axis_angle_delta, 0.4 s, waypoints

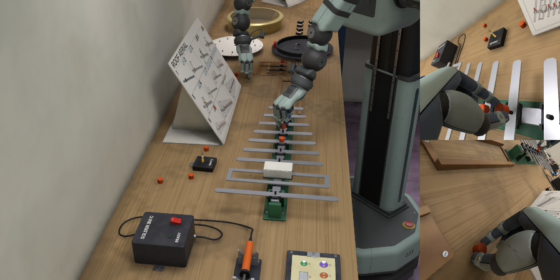R 288 -359 814, 1 0 -100, 50 87 1, 5, tips 13 26 105, 13 51 106, 5 36 63, -8 34 55. L 531 108 888, 0 0 -100, -100 0 0, 4, tips 14 -27 105, 14 -50 106, 6 -38 53, -8 -36 46. Base. Camera 1447 1110 1638, -47 -72 -51, -82 57 -5

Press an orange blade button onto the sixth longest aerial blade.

right gripper: 0.0; thumb: 0.0 1.0 -0.4; index: 0.1 -1.0 -0.4; middle: 0.0 0.0 -0.3; ring: 0.0 0.0 -0.3
left position: 0.0 0.0 0.0; gripper: 0.0; thumb: 0.0 -1.0 -0.3; index: 0.2 1.0 -0.3; middle: 0.0 0.0 0.0; ring: 0.0 0.0 0.0
base: 0.0 0.0 0.0
